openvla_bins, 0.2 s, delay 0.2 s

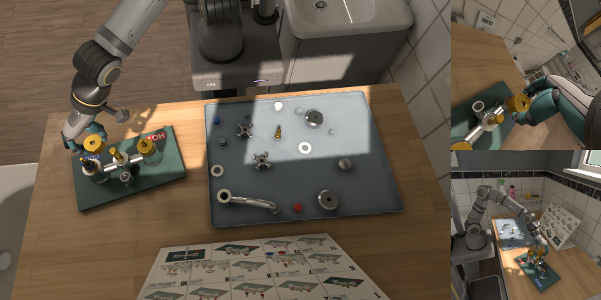R -303 -16 654, 4 41 91, -86 47 -18, 34, tips 13 15 104, 20 62 105, 6 63 105. Base. Camera 1600, -3 -41 -91

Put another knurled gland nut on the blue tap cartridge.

124 134 140 128 128 128 61 128 128 128 128 128 128 128 128 128 128 128 128
